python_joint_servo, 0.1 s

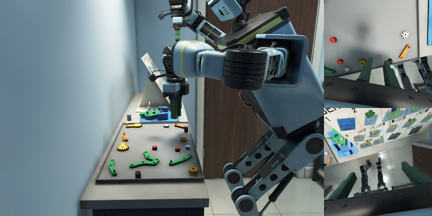R joints 158 40 -87 108 -54 105 -107, 397 -169 1145, 0 0 -100, 0 -100 0, 110. L joints 124 65 -89 127 94 -92 37, 409 282 907, 0 -1 -100, -42 -91 1, 27. Torso joints 357. Base. Camera 406 1185 1181, 6 -96 -27, -100 -5 -3
right.servo_j([2.753, 0.696, -1.525, 1.877, -0.939, 1.837, -1.861])
right.gripper.move(0.110)
left.servo_j([2.163, 1.136, -1.548, 2.222, 1.639, -1.611, 0.652])
left.gripper.move(0.027)
torso.move(0.357)
base.move(0.000, 0.000, 0.000)

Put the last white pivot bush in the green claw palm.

left.servo_j([2.146, 1.318, -1.529, 2.248, 1.634, -1.624, 0.583])
